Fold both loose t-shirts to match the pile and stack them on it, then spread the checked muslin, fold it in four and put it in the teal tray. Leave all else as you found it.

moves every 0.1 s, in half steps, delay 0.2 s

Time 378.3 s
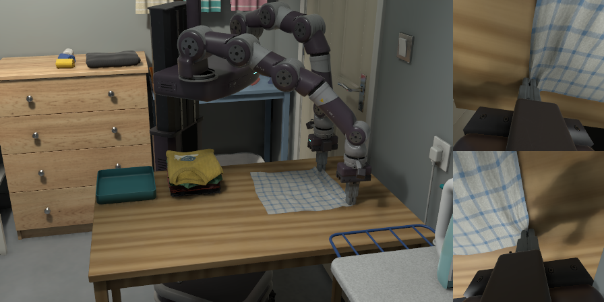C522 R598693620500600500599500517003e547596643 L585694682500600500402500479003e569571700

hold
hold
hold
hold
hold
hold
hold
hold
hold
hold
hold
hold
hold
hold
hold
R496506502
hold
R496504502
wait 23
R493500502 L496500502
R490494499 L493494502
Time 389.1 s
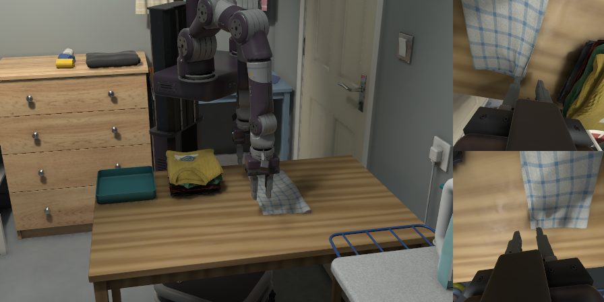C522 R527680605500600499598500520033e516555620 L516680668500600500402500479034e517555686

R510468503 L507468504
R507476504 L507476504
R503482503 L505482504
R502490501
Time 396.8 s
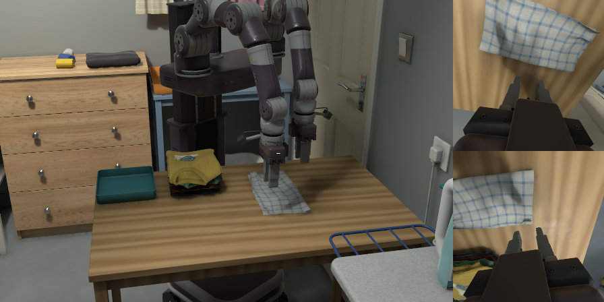C522 R534669605500600500525500403033e512552634 L561666642500600500475500597034e554553683

R530498507498490499500 L517498517501492498500 B501508476
R532496509500490500500 L519498518498492499500 B501508475
R532496509500490500500 L519498518498490499500 B502508475
R532498509500490500500 L519498518500490500500 B502508476
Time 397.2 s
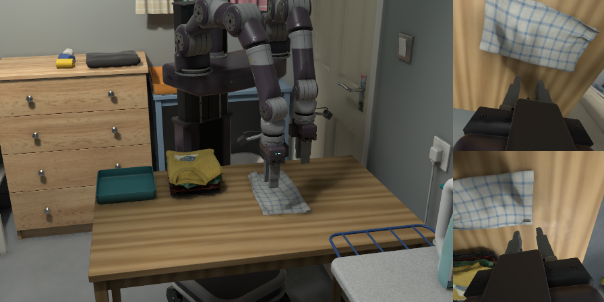C522 R534669605500600500525500403033e512554636 L561666642501600500475500597034e555552681

R532500506500490500500 L518500515500490500500 B502507476
R530500507500490500500 L517500517500490500500 B502507476
R530498507498490499500 L517498517500490500500 B502508476
R529496509498490499500 L517496517500490500500 B501508476
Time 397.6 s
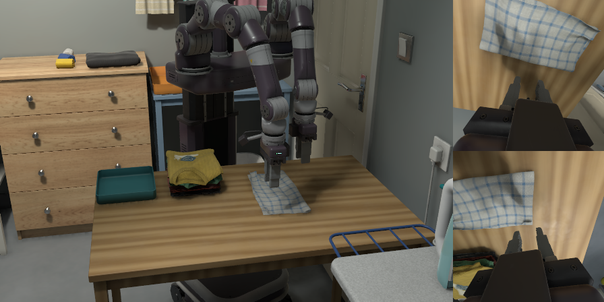C522 R534669605499600500526500403033e512555639 L561667642501600500475501597034e557550680

R529496509500492500500 L519498518500490500500 B501507476
R529498509500492500500 L517498517500490500500 B502507477
R529500506500490500500 L516498516500492500500 B502507477
R530498504501490498500 L517498514500492500500 B501507477
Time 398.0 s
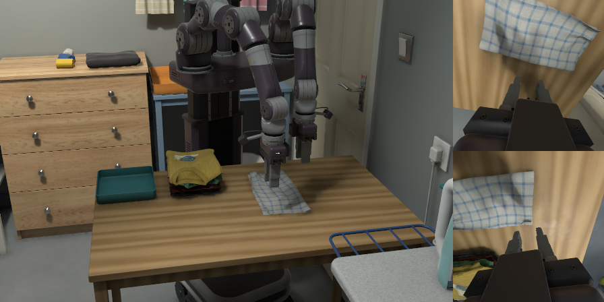C522 R534669605500600500525500403033e511557641 L561667643501600500475500597034e558549678

R528498508501492498500 L517498514500490500500 B501507478
R526498509498492499500 L514498517500490500500 B502507479
R528498508498492499500 L514498517500492500500 B502507479
R526498506500492500500 L517498514500492500500 B501507479
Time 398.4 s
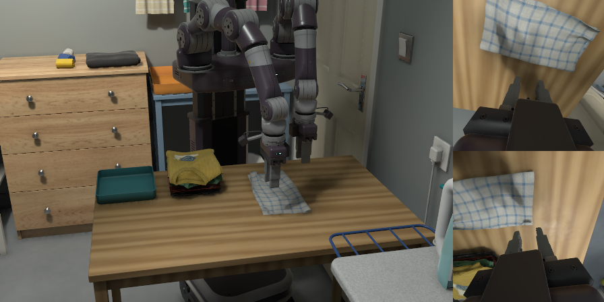C522 R534669605500600501525501403033e511558643 L561666642500600500475500597034e560548676

R525498505500492500500 L515498513500492500500 B501506480
R523498506500492500500 L512498513501492498500 B501506481
R522498505500492500500 L512500513501492498500 B501506482
R522498505500492500500 L512500513500494500500 B501506482
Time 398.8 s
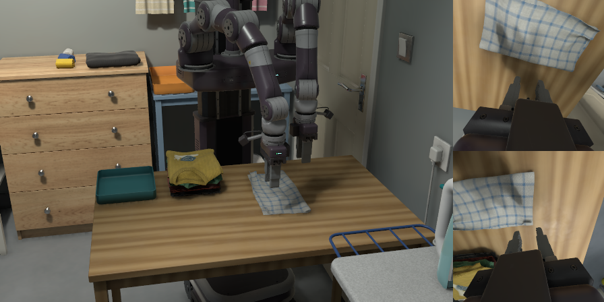C522 R535669605500600500525500403033e511560645 L562666643500600500475500597034e561547675

R522498508500492500500 L514498512500494500500 B502505483
R520498507498494499500 L514498512500494500500 B502505484
R519498503498494499500 L511498512500494500500 B501505485
R517498504500494500500 L509498511500494500500 B501505485
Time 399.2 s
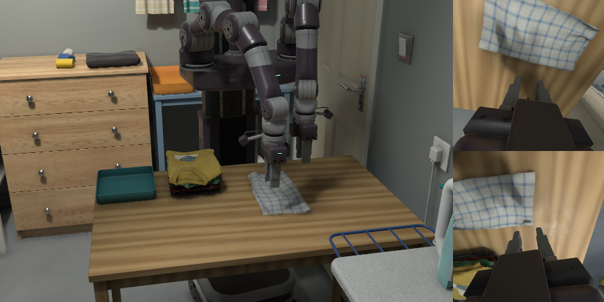C522 R535669606500600500526501403033e511561646 L562667643501600500475500597034e562546673

R518496507500494500500 L509498511498494499500 B501504486
R516498506500496500500 L509498511500494500500 B501504487
R515500504500496500500 L508498509500496500500 B500504488
R513500503500496500500 L506498508500496500500 B500504489
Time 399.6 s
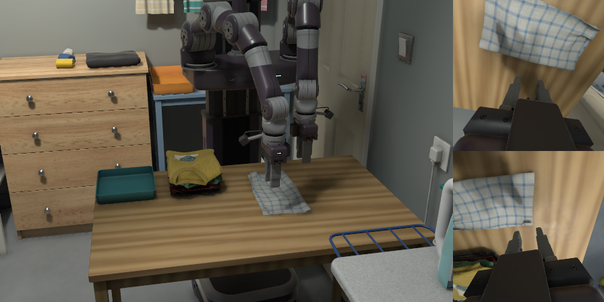C522 R535669605500600500526500403033e511562648 L562667643501600500475501597034e563545671

R512498505500496500500 L506498508500496500500 B501503490
R512496505500496500500 L506498508500496500500 B501503491
R509498502 L506500505500496500500 B500502492
R507498504498498499500 L506498505 B500502493
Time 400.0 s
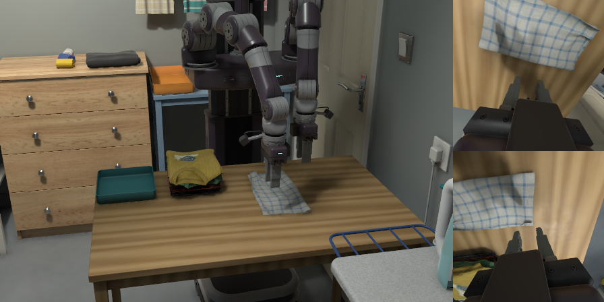C522 R535669606500600500526500403033e511563648 L562666643500600500475500597034e563545670

R507498504498496499500 L502498507500498500500 B501502494
R506498502 L500498506 B501502495
R504498501 L503500503500498500500 B500501496
R503498503 L503498503 B500501497
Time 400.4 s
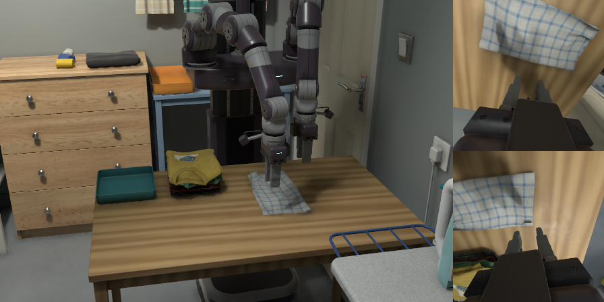C522 R535669605500600500526500403033e511563649 L562666643500600500475500597034e563545669

R502498504500498500500
hold
hold
hold
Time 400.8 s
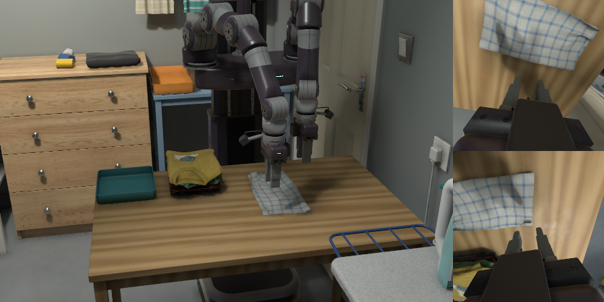C522 R535669605500600500526500403033e512563649 L562666643500600500475500597034e564544669

R499502502500502500500 L499500486500502500500
R496504502500504500500 L500504466500504500500
R493510502500506500500 L501510449500506500500
R492516501500508500500 L499516436500508500500
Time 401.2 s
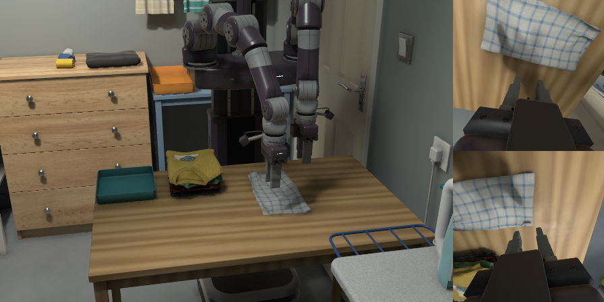C522 R535670605500600500525500403033e512564649 L562667640500600500476500597034e564545669

R492518501500510500500 L500522432500508500500
R492520501500510500500 L500524432497508500500
R493524502500510500500 L499528436497508500500
R493526502498508499500 L499532442497508500500
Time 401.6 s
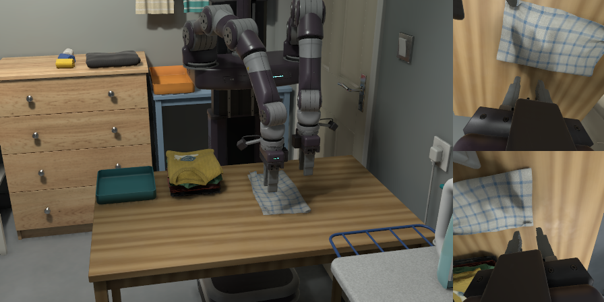C522 R534674605500600500519500402033e511566649 L562671626500600501482499598034e564554664

R492530504500508500500 L499538445497508500500
R492532501500508500500 L500542450500506500500
R494528500500506500500 L500538463500506500500
R496518502500504500500 L499528476497504500500
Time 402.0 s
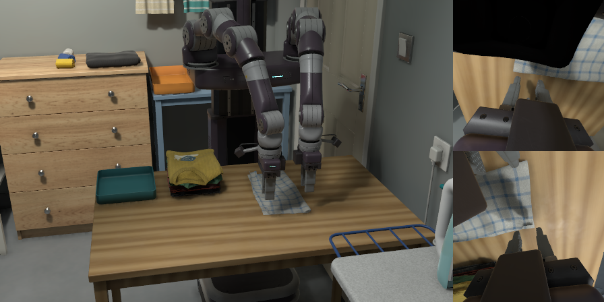C522 R532681605500600501512501401033e510571648 L561679613500600501488499599034e564568660

R497508503 L499512489
hold
hold
hold
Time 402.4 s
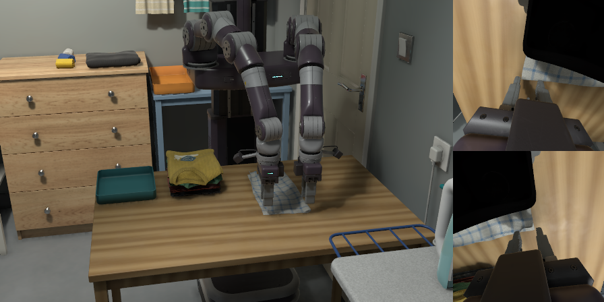C522 R531685605500600501510501400033e510575647 L561684608500600501490499600034e564579658

R500506503 L500508500
R500516503 L498518499
R500522503497500500500 L498524499
R499526504 L498526499
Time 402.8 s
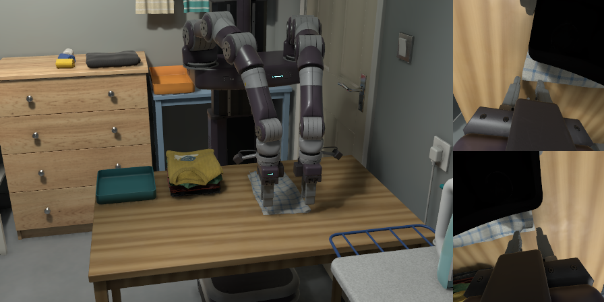C522 R531686605500600501510501400033e510576647 L561686607500600500490500600034e564580658

R499524504 L498524499
R500518503 L500520500
R500508503 L499510502
hold
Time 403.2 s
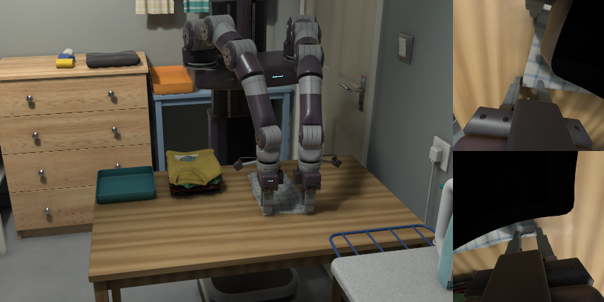C522 R531691606500600500510500400033e510581647 L561692607500600500490500599034e564587659

hold
R499498502 L500498503
hold
R499500502 L500500503
R499502502 L500502503
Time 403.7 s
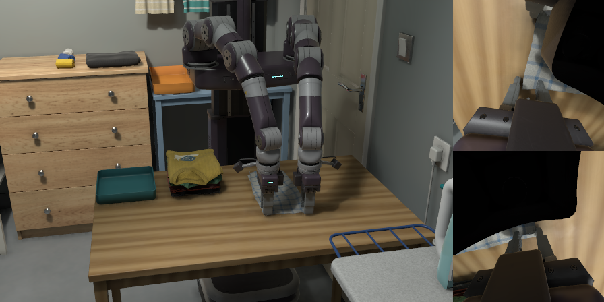C522 R531692606500600499510499400033e510582647 L561693607500600500490500600034e564589659

R500504503 L500504503
R500504503 L500504503
R500504500 L500504503
R499504502 L500504503
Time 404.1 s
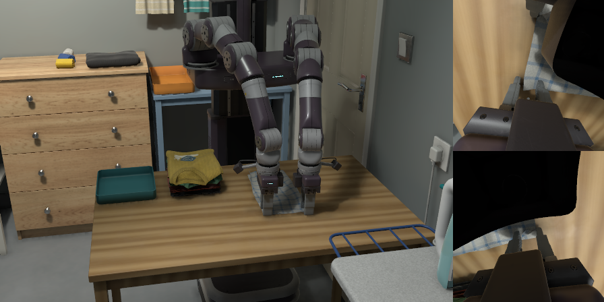C522 R531693606500600500510500400033e510583647 L561693606500600500490500600034e564590659

hold
hold
L500506503
R500506503
hold
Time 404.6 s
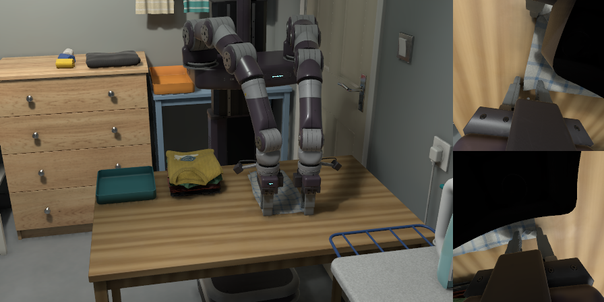C522 R531693606500600500510500400033e510584647 L561694606500600500490500600034e564591659

hold
R499504504500500500494 L499504504498502499495
R499504507 L499504510
R499504510500500500490 L499504510500500500495
R498504509500500500497 L499504510
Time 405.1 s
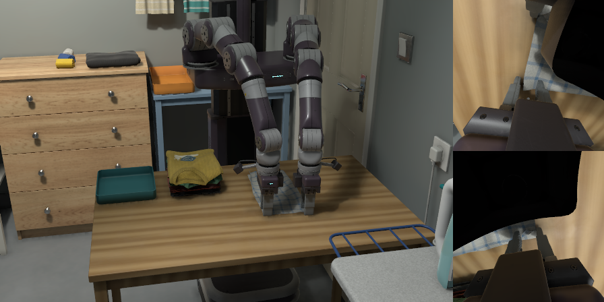C522 R531693606500600500510500400031e510584647 L561694607500600500491500600030e564591659

R499504507500500500490 L501504508500500500495
R498504509500500500496 L499504510
R498504509 L499504510500500500496
R499504507
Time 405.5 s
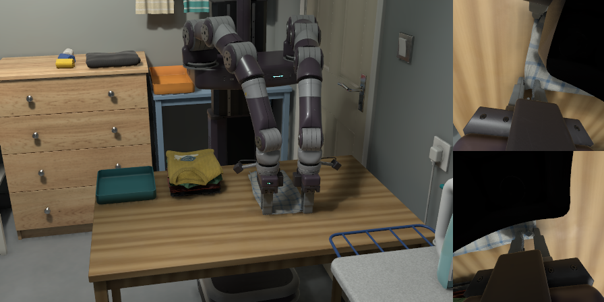C522 R531693607500600500510500400016e511583647 L561693608500600500491500600020e564589659

R498504509500500500490 L499504507500500500495
R498504509500500500490 L499506510
R498504506500500500495 L499504507500498500495
R498504506500500500495 L499504507501498498495
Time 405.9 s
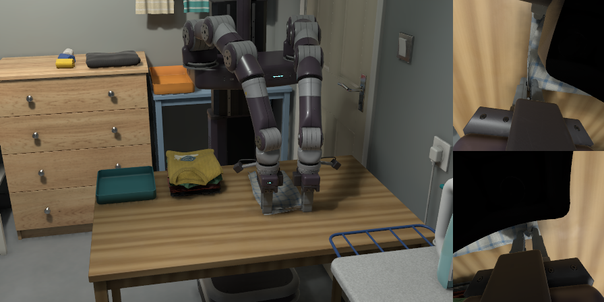C522 R531693608500600500510500400010e511582647 L561693609500600500491500600011e564588659

hold
R498506506
hold
R498504506
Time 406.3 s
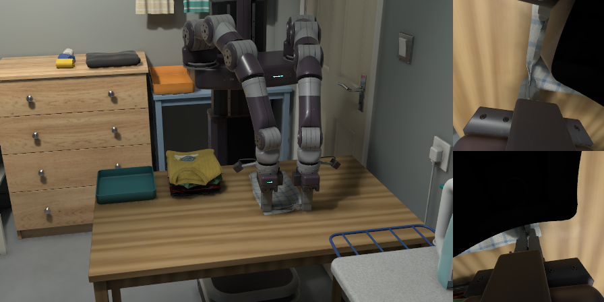C522 R531693608500600499510499400007e511582648 L561693609500600500490500600003e564588659

L500506506
hold
hold
L500504506
hold
hold
L499506507
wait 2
R496506505 L500504506
hold
L500506506
R499504504
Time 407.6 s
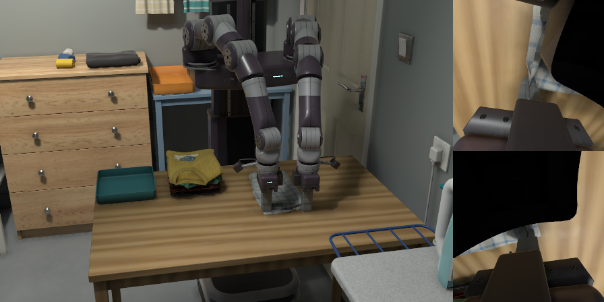C522 R531693608500600499510499400003e511582648 L561693609500600500490500600003e564588659

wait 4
R496506505 L500504506
hold
R498504506
L500506506
hold
hold
hold
L500504506
R497506503
L500506506
hold
R497504503
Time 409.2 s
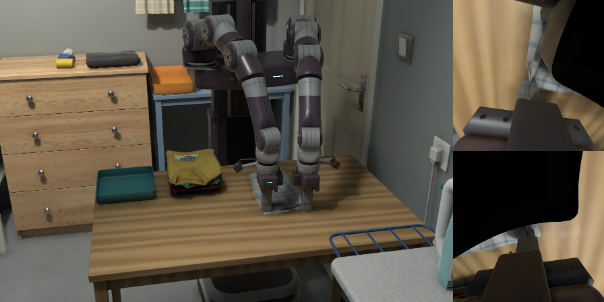C522 R531693608500600499510499400003e511582648 L561693609500600500490500600003e564588659

hold
hold
hold
L500504506
hold
L500506506
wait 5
L500504506
hold
L500506506
hold
hold
hold
R497502503502500501500
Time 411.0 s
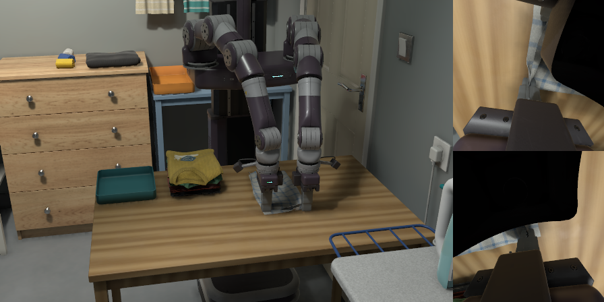C522 R531693608500600499510499400003e511582648 L561693609500600500490500600003e564588659

R497498500504500501516
R498496499506502502500
R500494494506502502524
R501494490507500501500
R501496490507500501505
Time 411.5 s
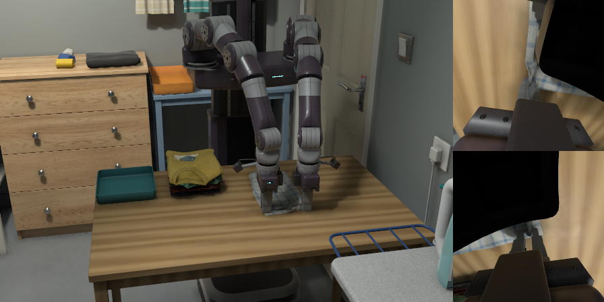C522 R531693608499600502509502400019e511583647 L561693609500600500490500600003e564588659

R501498496504500501500
R500500500503500500500
R500502500
R499504502
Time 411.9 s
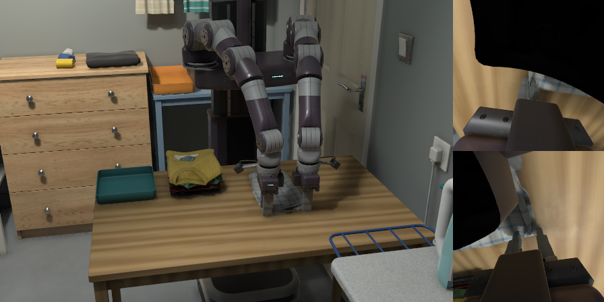C522 R531693606499600507509507401033e510586646 L561693609500600500490500600003e564588659

hold
hold
hold
hold
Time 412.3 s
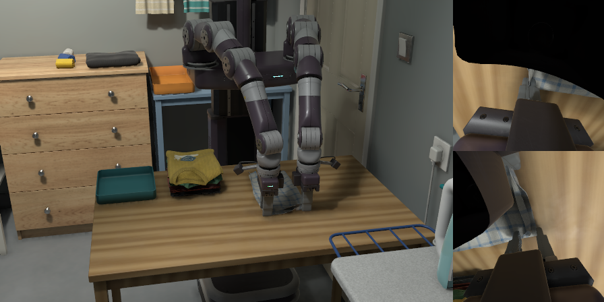C522 R531693606499600507509507401033e510587646 L561693609500600500490500600003e564588659

R500502503
hold
R500504503
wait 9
R499504504502500501494
R498504509
R498504512503500500493
R498504512
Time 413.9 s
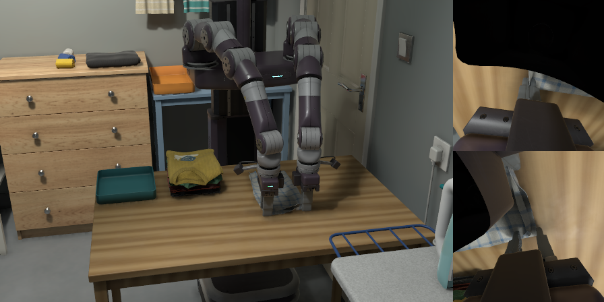C522 R531693606499600507509507401029e510588646 L561693609500600500490500600003e564588659

R499504510500500500497
R499504510
R498504509502500501495
R498502509
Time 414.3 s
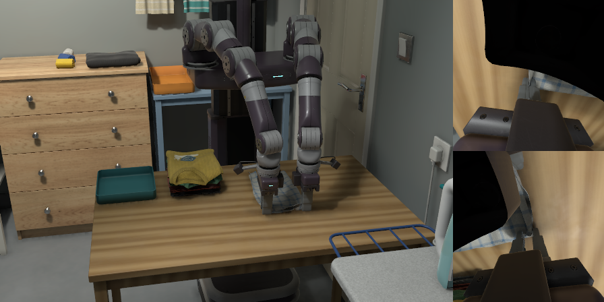C522 R531693607499600507509507401020e510587646 L561693609500600500490500600003e564588659

R498504509502500501496
R499504507
R499504507500500500494
R499504507501500498494
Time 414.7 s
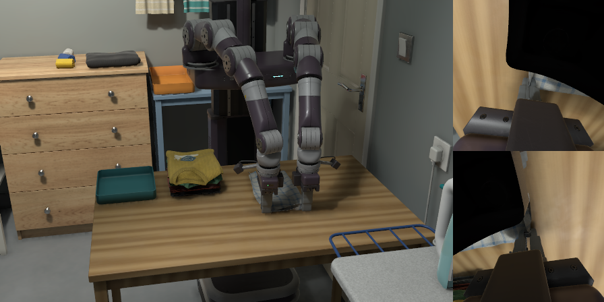C522 R531693608499600508509508401011e510586647 L561693609500600500490500600003e564588659

hold
hold
hold
R498504506502500501490
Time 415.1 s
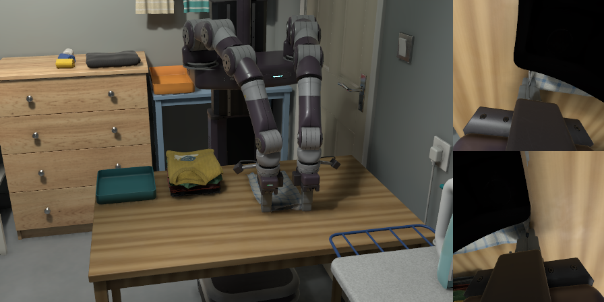C522 R531693608499600508509508401004e510586647 L561693609500600500490500600003e564588659

hold
hold
hold
hold
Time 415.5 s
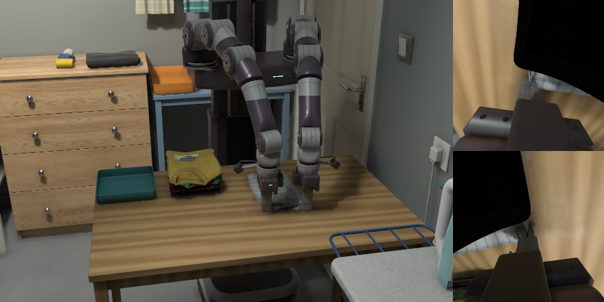C522 R531693608499600508509508401002e510586647 L561693609500600500490500600003e564588659

R498498509499498502500 L499498510
R497490513497498500500 L500490516
R496478515 L499480517
R496470517497500500500 L496472520
R496470517496500499500 L496470520500502500500
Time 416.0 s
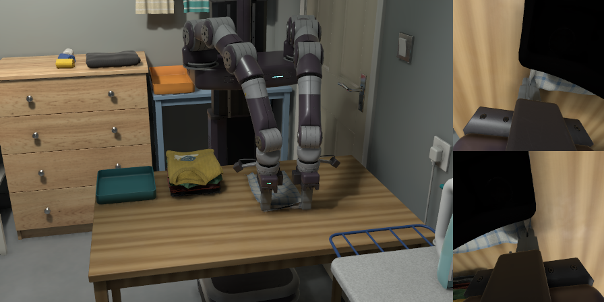C522 R531692610499600507510507401002e510583647 L561692611500600500490500600003e564585659

R497472516496500499500 L497470519
R497476513 L497476516
R498480512499498502500 L498482512
L498488509
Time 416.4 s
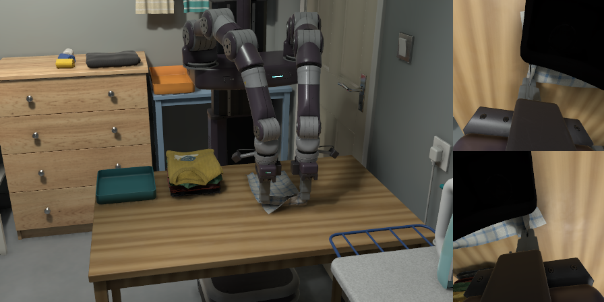C522 R530686613500600504510504401002e511574648 L560686614500600499491501600003e563576659

R500496503500500500500
hold
hold
hold
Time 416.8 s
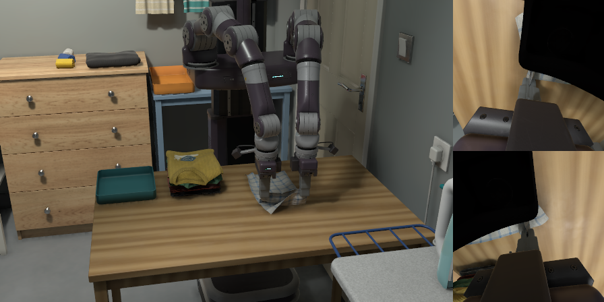C522 R530684614499600504510504401002e511571649 L560684616500600500491500600003e563573660

R499488507498500499500 L499490507
R497478513496500499500 L498478514500498500500
R497468519496498499500 L496468520
R496462523497498500500 L495462527500498500500
R495462527497498500500 L496460530500496500500
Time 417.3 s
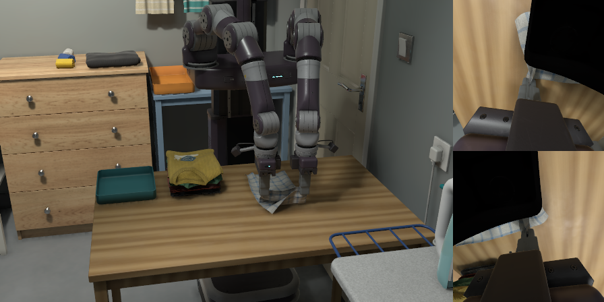C522 R529682615500600502510502401002e511568650 L559682617500600500490500600003e563570660

R496464530 L496464533
R496466533498498499500 L497466534502498501500
R496468533500498500500 L496468536503498500500
R497474529 L497474529501498498500
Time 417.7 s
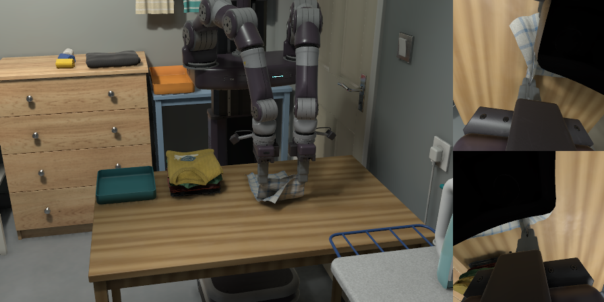C522 R529674621500600500512500401002e511558653 L558674623500600499488501599003e562559663

R496484523502498501500 L498484524500498500500
R497492513 L498492514
hold
hold
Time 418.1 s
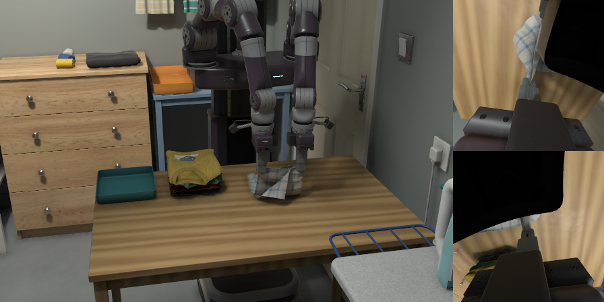C522 R528669627500600500513500401002e510551656 L558669629500600500487500599003e561552665

hold
hold
B497500500
B486502500
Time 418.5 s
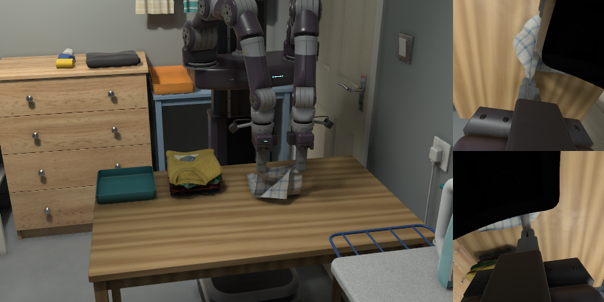C522 R528669627500600500513500401002e510550657 L558669630500600500487500599003e561552665

R500496503498500499500 B471503500
B460504500
B457505500
B462505500
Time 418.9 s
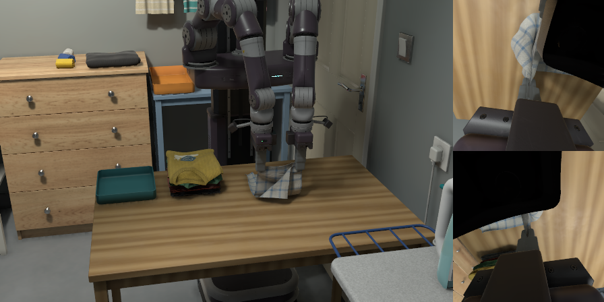C522 R527669632500600500513500401002e510550663 L557670634500600501487499599003e561551672

B476503500
R502506488
hold
hold
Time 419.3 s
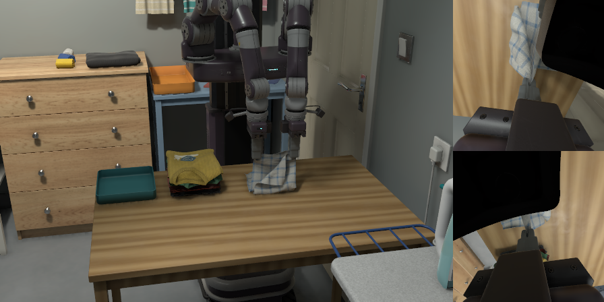C522 R525668651500600499513499401002e508550679 L555668654500600499487501599003e559552688

hold
L498492512
hold
hold
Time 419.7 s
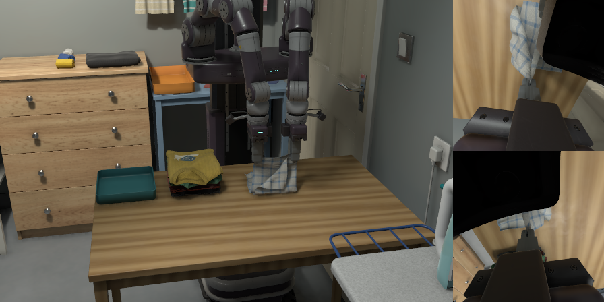C522 R525669648500600500513500401002e508550678 L556669650500600501487499599003e559552687

hold
hold
hold
hold
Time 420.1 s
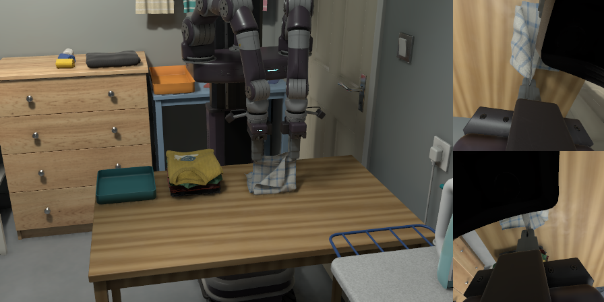C522 R525669649500600500513500401002e508550679 L555669652500600500487500599003e559552687

hold
hold
hold
hold
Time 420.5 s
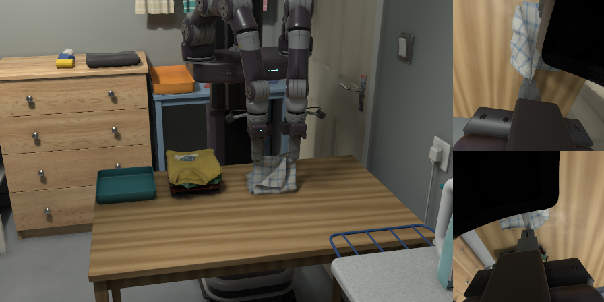C522 R525668649500600500513499401002e508550679 L555669652500600500487500599003e559551688

R499500504 L499500504
R498502509 L498502509
R495504512 L497504513
R496506515 L496506515
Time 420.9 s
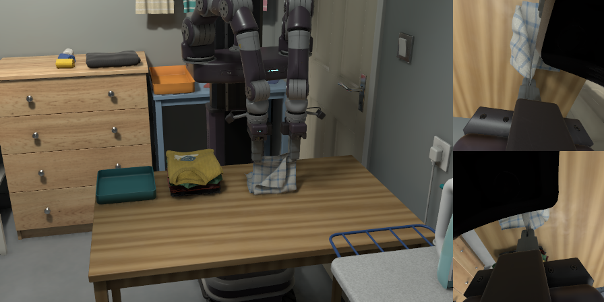C522 R525669649500600500513500401002e508550679 L555669652500600500487500599003e559552688

R494510516 L496508517
R495512519 L495512519
R493514520 L493514520
R492516522500502500500 L492516525500502500500
